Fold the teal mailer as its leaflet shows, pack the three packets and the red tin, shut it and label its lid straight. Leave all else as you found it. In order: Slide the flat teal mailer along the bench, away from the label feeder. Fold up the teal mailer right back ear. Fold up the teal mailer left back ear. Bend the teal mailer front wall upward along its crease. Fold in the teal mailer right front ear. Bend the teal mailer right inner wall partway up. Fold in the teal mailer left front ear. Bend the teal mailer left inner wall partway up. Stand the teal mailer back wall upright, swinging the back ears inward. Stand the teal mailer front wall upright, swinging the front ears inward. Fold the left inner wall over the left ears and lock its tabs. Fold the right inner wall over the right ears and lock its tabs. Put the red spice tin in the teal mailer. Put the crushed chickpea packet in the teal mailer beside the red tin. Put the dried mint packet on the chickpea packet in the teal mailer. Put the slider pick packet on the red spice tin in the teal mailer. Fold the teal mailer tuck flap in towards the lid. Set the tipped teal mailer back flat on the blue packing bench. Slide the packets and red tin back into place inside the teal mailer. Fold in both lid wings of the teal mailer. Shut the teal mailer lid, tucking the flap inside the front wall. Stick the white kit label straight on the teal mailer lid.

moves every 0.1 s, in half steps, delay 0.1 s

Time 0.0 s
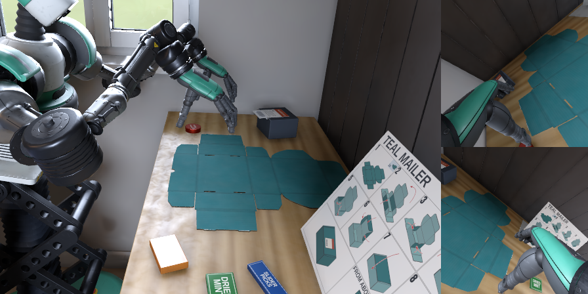C525 R498587469500600500600500502096t515488623i521606624m504606625r487607622l472604602e445569392 L503605567499600499400499498096t515512623i521394624m504394625r488393622l472396602e423607605

hold
B500495500
B500484500
B501471499
B501466499
B501472499
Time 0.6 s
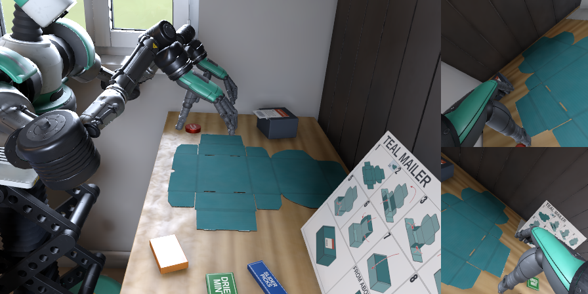C525 R498587462500600500600500502096t515488623i521606624m504606625r487607622l472604602e445569387 L503606560499600499400499498096t515512623i521394624m504394625r488393622l472396602e423607599

hold
hold
hold
hold
L500498494
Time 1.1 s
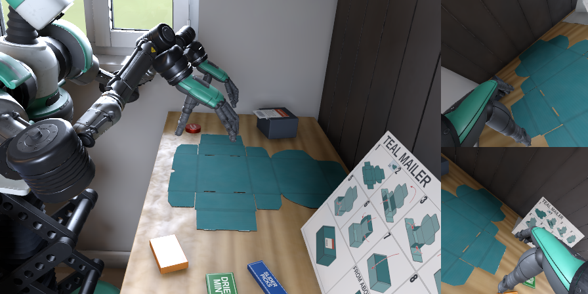C525 R498587457500600500600500502096t515488623i521606624m504606625r487607622l472604602e445569379 L504606555499600499400499498096t515512623i521394624m504394625r488393622l472396602e424607592

hold
hold
R499498504
hold
hold
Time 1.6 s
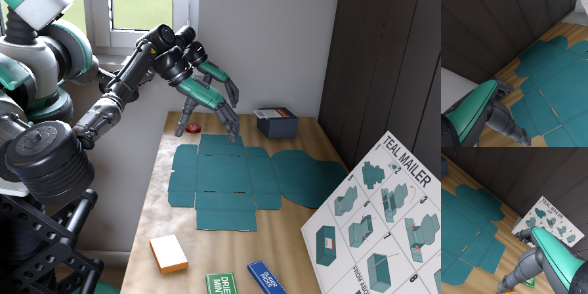C525 R498587456500600500600500502096t515488623i521606624m504606625r487607622l472604602e445569379 L504606554499600499400499498096t515512623i521394624m504394625r488393622l472396602e424607592

hold
R499496498 L499494498
R498484499e500502506 L498484499e498486499
R498470501e499496510 L498470501e494470498
R498456501501500498500e496482511 L498456501501500498500e492456498
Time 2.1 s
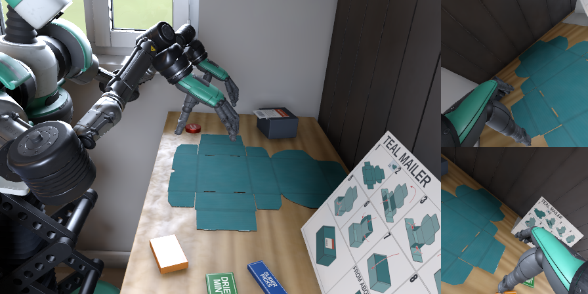C525 R498585455500600500600500502096t515488623i521606624m504606625r487607622l472604602e445570380 L504603554499600499400499498096t515512623i521394624m504394625r488393622l472396602e424606592

R496450501e496474511 L498450499e495452494
R498444499e498470514 L498444499e500450494
R500450500e496468511 L500450500e497452495
R502458501e495468509 L500458500e495454496
R500464500e494468506 L500462500e493456496
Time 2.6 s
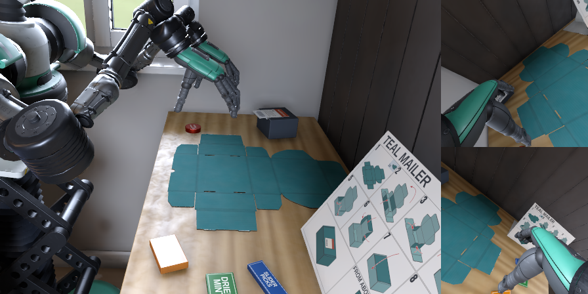C525 R498573456501600501600499502096t515488623i521606624m504606625r487607622l472604602e444563383 L503591554500600500400500498096t515512623i521394624m504394625r488393622l472396602e423594591

R500460500e494468506 L500460500e493456496
R500458500e493466508 L500458500e495456496
R500456500e495466509 L501456498e495454496
R500458500e494466506 L500458500e495454496
R500460500e494466506 L500460500e495456496
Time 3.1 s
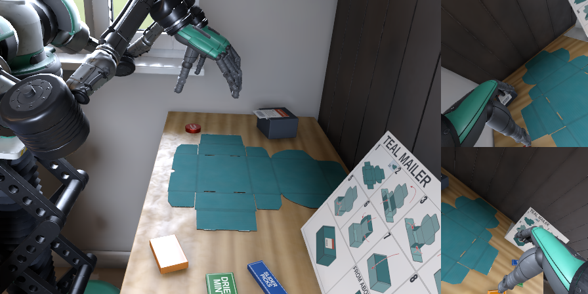C525 R498561456501600501600499502096t515488623i521606624m504606625r487607622l472604602e443554385 L504579553500600500400500498096t515512623i521394624m504394625r488393622l472396602e422582590

R500462500e496466507 L500462500e495458496
R500462500e496468507 L500460500e497458497
R502460501e497470510 L500462500e497458497
R502462501e497472510 L500464500e497458497
R500464500e497474510 L502464501e497460495
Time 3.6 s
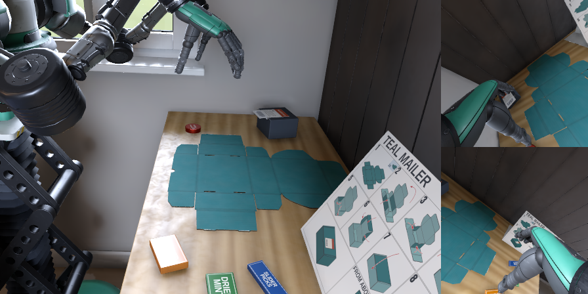C525 R498552456501600501600499502096t515488623i521606624m504606625r487607622l472604602e442546387 L504570554500600500400500498096t515512623i521394624m504394625r488393622l472396602e421571589

R500470500e495478509 L502468501e495462496
R500480500e495486509 L500480500499500502500e492470498
R500492500499500502500e498500508
Re501504504
hold
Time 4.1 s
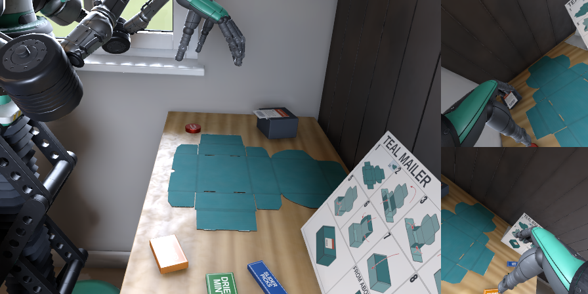C525 R498546456500600501600500502096t515488623i521606624m504606625r487607622l472604602e441541389 L504564554499600499400499498096t515512623i521394624m504394625r488393622l472396602e419563588

hold
hold
Re501506504
Re504528520
Re506548535
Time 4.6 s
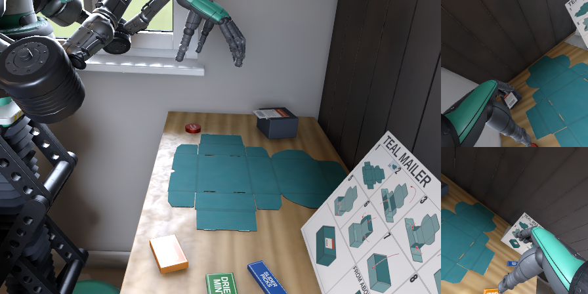C525 R498546456500600501600500502096t515488623i521606624m504606625r487607622l472604602e441542390 L504564554499600499400499498096t515512623i521394624m504394625r488393622l472396602e419563588

Re507556546
Re506554550
Re504546549
hold
hold
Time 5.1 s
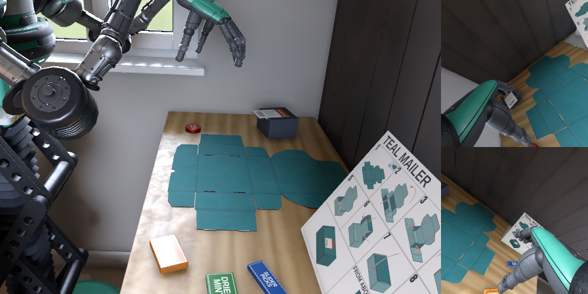C525 R498546456500600501600500502096t515488623i521606624m504606625r487607622l472604602e442555401 L504564554499600499400499498096t515512623i521394624m504394625r488393622l472396602e419563588

hold
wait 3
L500498500i499500500m500513500r500505501
Li497500500m500539491r500528499l501515506
Li495500500m501557468r501560478l505546502
Li495500500m502547453r502560452l507564478
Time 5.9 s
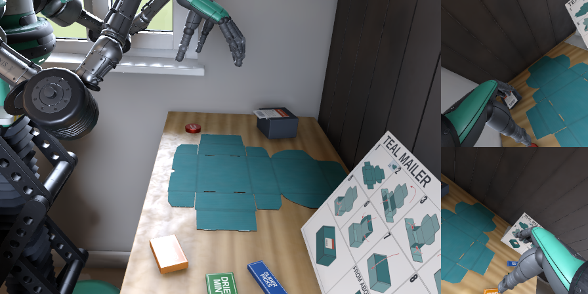C525 R498546456500600500600500502096t515488623i521606624m504606625r487607622l472604602e442556402 L504564554499600499400499498096t515512623i521394624m504401625r488396622l472396602e419563588

Lm502524459r503536447l506548454
Lr502509465l503521458
Ll500501477
Ll500499493
Lr500500499
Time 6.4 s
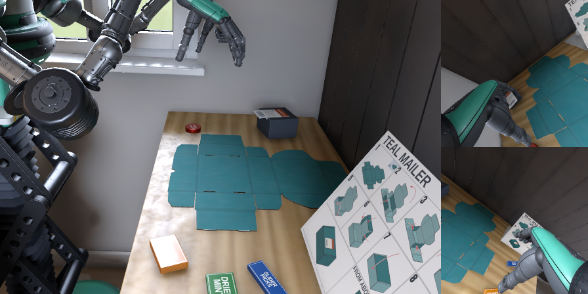C525 R498546456500600500600500502096t515488623i521606624m504606625r487607622l472604602e442556402 L504564554499600499400499498072t515512623i515395624m506456575r490460567l478462563e420563588

Ll501500498
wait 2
Ri499500500m500491500r500498500
Ri497500500m500470494r500475500l501490505
Ri495500500m501447474r501445484l504460505
Ri495500500m502448453r502440459l507438484
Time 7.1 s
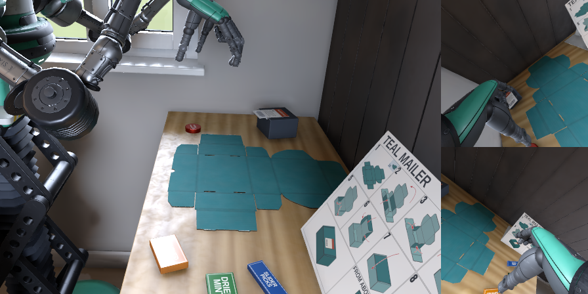C525 R498546456500600500600500502093t515488623i519606624m504586623r487592622l472599605e442556402 L504564554499600499400499498072t515512623i515395624m506456575r490460566l479461560e420563588

Rm502469456r502460446l506447457
Rm501490474l503474455
Rl500497472
Rm500499498r501500495l500500493
Rl501500498
